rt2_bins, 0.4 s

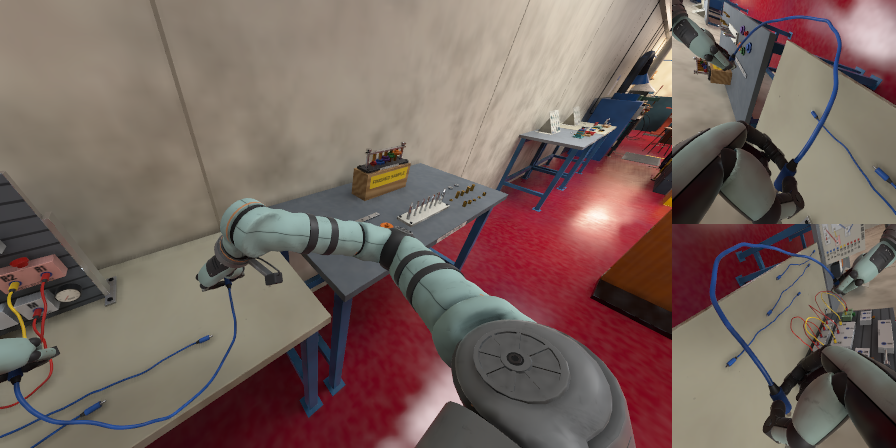R 491 -83 258, 46 -25 -85, 21 96 -18, 3, tips 15 27 90, 16 48 92, 6 37 55. L 491 206 257, 45 25 -86, -21 96 17, 2, tips 14 -28 90, 16 -48 92, 6 -38 54. Base. Head -38 31. Camera 106 -54 638, 64 -52 -57, -61 -79 5

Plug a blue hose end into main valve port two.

0 128 128 128 128 128 128 255 128 128 128 128 128 128 128 128 128 128 128 128 128 128 128 255 128 128 128 128 128 128 128 128 128 129 129 128 128 128
